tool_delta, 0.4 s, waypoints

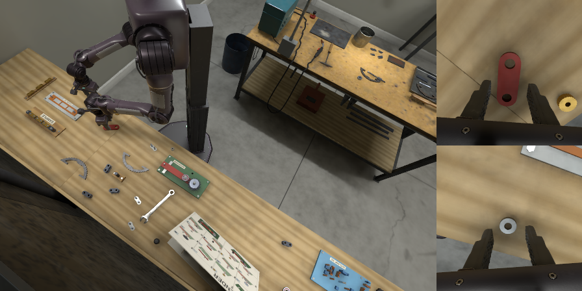R -619 1128 805, 0 100 0, -99 0 16, 42. L -493 1126 625, 0 100 0, -12 0 99, 47. Base. Camera 1967, 10 90 42, 99 -11 0

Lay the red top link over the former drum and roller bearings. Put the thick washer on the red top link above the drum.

R501498524500499500500 L498499526499500500500 B500500500
